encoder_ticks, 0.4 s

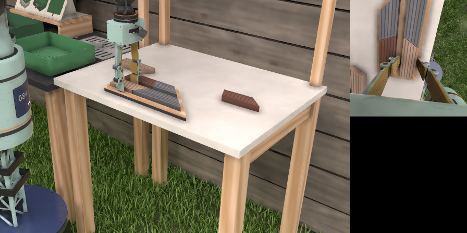R joints -11 35 140 1 6 42, 517 96 49, 0 0 -100, -52 -85 0, 66. Torso joints 163. Base. Camera 899 -1517 726, -11 89 -45, 99 13 2
1922,2441,3638,2058,2115,2521,66,163,0,0,2048

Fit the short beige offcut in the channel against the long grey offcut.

1922,2433,3637,2055,2123,2523,66,163,0,0,2048
